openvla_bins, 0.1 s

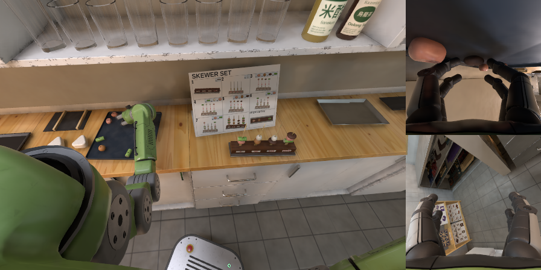R 641 431 381, 43 89 14, -70 23 68, 126, tips 18 -74 147, 18 74 147, -18 74 147, -18 -74 147. L -405 -105 883, -64 -6 76, -62 62 -48, 48, tips 18 32 147, 18 -32 146, -18 -31 146, -18 31 146. Base. Head 19 52. Camera 666, 0 -61 -79

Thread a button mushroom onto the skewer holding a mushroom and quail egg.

128 128 128 128 128 128 255 128 128 128 128 128 128 128 128 128 128 128 128 128 128 128 128 128 128 70 128 124 128 128 132 128 128 133 128 128 123 128 128 128 128 128 128
